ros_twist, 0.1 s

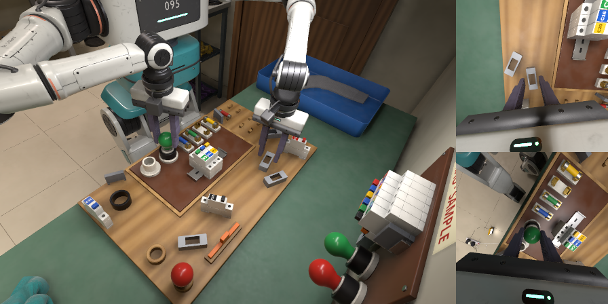R 314 -171 94, 0 0 -100, 86 50 0, 42. L 526 36 60, 0 0 -100, -95 -30 0, 38. Base. Camera 765 -440 613, -43 52 -74, 71 70 8

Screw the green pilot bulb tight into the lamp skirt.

right_twist: {linear: {x: -0.003, y: -0.002, z: -0.001}, angular: {x: 0.00, y: 0.00, z: -2.06}}
right_gripper: {position: 0.037}
left_twist: {linear: {x: 0.000, y: 0.000, z: 0.000}, angular: {x: 0.00, y: 0.00, z: 0.00}}
left_gripper: {position: 0.038}
cmd_vel: {linear: {x: 0.000, y: 0.000}, angular: {z: 0.00}}
